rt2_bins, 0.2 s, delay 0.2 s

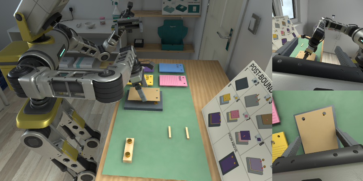R 465 -42 69, 34 -5 -94, -14 -99 0, 104. L 403 150 300, 0 -100 -7, -100 1 -8, 110. Base. Camera 394 -793 615, 3 81 -58, 100 -5 -2

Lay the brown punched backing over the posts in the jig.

0 128 127 128 128 128 128 37 128 128 128 128 128 128 0 128 128 128
